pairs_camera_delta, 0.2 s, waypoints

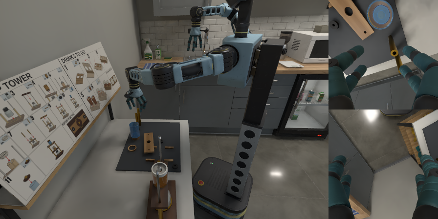R 217 -440 1220, 4 86 50, -55 44 -71, 112, tips 19 -66 131, 19 66 131, -19 66 131, -19 -66 131. L -167 -13 1064, 4 87 50, -89 -20 42, 59, tips 19 38 131, 19 -38 131, -19 -37 131, -19 37 131. Base. Camera 719, -3 -86 -50

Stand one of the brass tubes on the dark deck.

R: position x=+0 y=+0 z=+0 rotation rx=-0.1 ry=+0.0 rz=+0.0 | L: position x=-2 y=-19 z=+63 rotation rx=+0.2 ry=-1.0 rz=-0.2 grip=+1 thumb thumb_x=+0 thumb_y=+0 thumb_z=+0 index index_x=+0 index_y=-1 index_z=+0 middle middle_x=+0 middle_y=+0 middle_z=+0 ring ring_x=+0 ring_y=+0 ring_z=+0 | base forward=+0 left=+0 turn_left=+0.0
